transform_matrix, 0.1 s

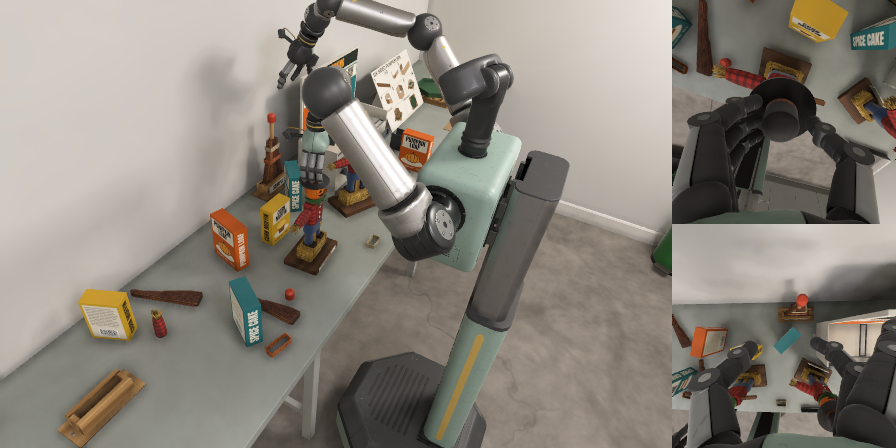R 713 -226 484, 42 3 -91, 4 -100 -2, 62, tips 0 -41 145, 23 102 129, 0 39 147, -23 102 129. L 479 -12 331, -1 0 -100, 29 -96 -1, 50, tips 0 35 145, 23 -33 146, 0 -33 147, -23 -32 146. Base. Camera -85 1009 1095, 33 -70 -63, -88 -47 6
right matrix: 0.907 0.038 0.420 0.713 0.027 -0.999 0.033 -0.226 0.421 -0.018 -0.907 0.484; gripper: 0.062; thumb: 0.000 -0.041 0.145; index: 0.023 0.102 0.129; middle: 0.000 0.039 0.147; ring: -0.023 0.102 0.129
left matrix: 0.956 0.293 -0.008 0.479 0.294 -0.956 0.003 -0.012 -0.006 -0.006 -1.000 0.331; gripper: 0.050; thumb: 0.000 0.035 0.145; index: 0.023 -0.033 0.146; middle: 0.000 -0.033 0.147; ring: -0.023 -0.032 0.146
base: 0.000 0.000 0.000

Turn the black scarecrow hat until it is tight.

right matrix: 0.907 0.038 0.420 0.713 0.027 -0.999 0.033 -0.225 0.420 -0.018 -0.907 0.483; ring: -0.023 0.102 0.130
left matrix: 0.706 0.708 -0.011 0.481 0.708 -0.706 0.009 -0.012 -0.002 -0.014 -1.000 0.331; middle: 0.000 -0.034 0.146; ring: -0.023 -0.033 0.146
